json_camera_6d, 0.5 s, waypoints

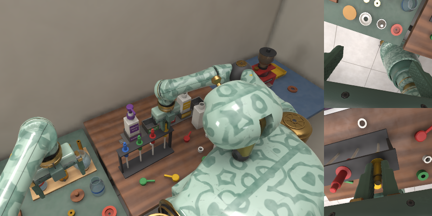R 14 80 1081, -2 71 71, 85 -36 38, 13. L -285 210 722, -1 71 71, 79 -42 44, 110. Base. Camera 993, 2 -71 -71
{"right": {"position": [0.014, 0.080, 1.081], "rotation": [-0.525, -0.608, 0.596, 0.851, -0.359, 0.383], "gripper": 0.013}, "left": {"position": [-0.285, 0.210, 0.722], "rotation": [-0.608, -0.566, 0.556, 0.793, -0.423, 0.437], "gripper": 0.110}, "base": [0.000, 0.000, 0.000]}

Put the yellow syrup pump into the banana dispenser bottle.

{"right": {"position": [0.020, -0.042, 0.969], "rotation": [-0.525, -0.608, 0.596, 0.851, -0.358, 0.384], "gripper": 0.008}, "left": {"position": [-0.285, 0.210, 0.722], "rotation": [-0.608, -0.566, 0.556, 0.793, -0.423, 0.438], "gripper": 0.110}, "base": [0.000, 0.000, 0.000]}
